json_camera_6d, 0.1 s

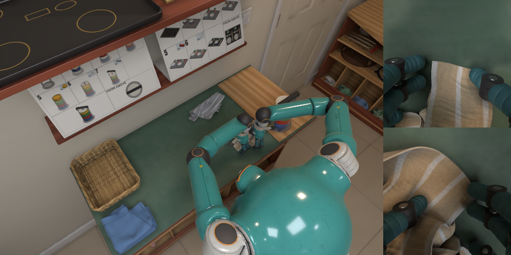R 329 74 1302, 3 55 83, 18 81 -55, 40, tips 0 -29 145, 12 28 147, -12 28 147. L 237 100 1288, 2 55 83, -68 -60 42, 45, tips 0 32 146, 12 -30 146, -12 -30 146. Base. Camera 1148, -3 -56 -83
{"right": {"position": [0.329, 0.074, 1.302], "rotation": [0.982, -0.171, 0.076, 0.185, 0.815, -0.550], "gripper": 0.040, "thumb": [0.000, -0.029, 0.145], "index": [0.012, 0.028, 0.147], "middle": [-0.012, 0.028, 0.147]}, "left": {"position": [0.237, 0.100, 1.288], "rotation": [-0.728, 0.580, -0.365, -0.685, -0.598, 0.417], "gripper": 0.045, "thumb": [0.000, 0.032, 0.146], "index": [0.012, -0.030, 0.146], "middle": [-0.012, -0.030, 0.146]}, "base": [0.000, 0.000, 0.000]}

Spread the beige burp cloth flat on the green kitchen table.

{"right": {"position": [0.329, 0.075, 1.303], "rotation": [0.982, -0.171, 0.077, 0.185, 0.815, -0.549], "gripper": 0.040, "thumb": [0.000, -0.030, 0.145], "index": [0.012, 0.028, 0.147], "middle": [-0.012, 0.028, 0.147]}, "left": {"position": [0.238, 0.100, 1.289], "rotation": [-0.729, 0.580, -0.364, -0.684, -0.599, 0.417], "gripper": 0.045, "thumb": [0.000, 0.031, 0.145], "index": [0.012, -0.031, 0.147], "middle": [-0.012, -0.031, 0.146]}, "base": [0.000, 0.000, 0.000]}
